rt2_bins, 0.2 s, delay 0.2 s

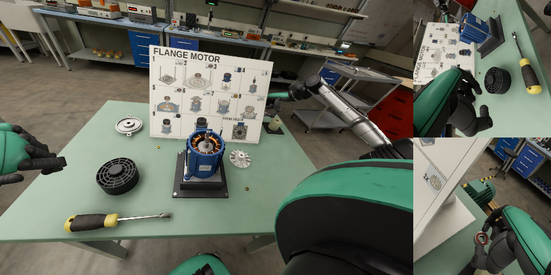R 473 -623 63, 2 22 -98, 100 -6 1, 15, tips 18 25 107, 18 66 109, 6 44 67, -10 41 60, -21 40 54. L 441 112 142, 37 -4 -93, 9 100 0, 12, tips 17 -28 106, 18 -66 108, 7 -44 74, -10 -40 66, -21 -39 60. Base. Head -33 32. Camera 177 -50 404, 56 -47 -69, -54 -83 13

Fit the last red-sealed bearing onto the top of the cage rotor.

0 98 140 144 128 128 130 255 128 129 128 128 127 128 128 128 127 128 128 127 128 128 127 128 128 128 128 128 128 223 128 128 128 128 128 128 128 128 128 128 128 128 128 128 128 128 128 128 128 128
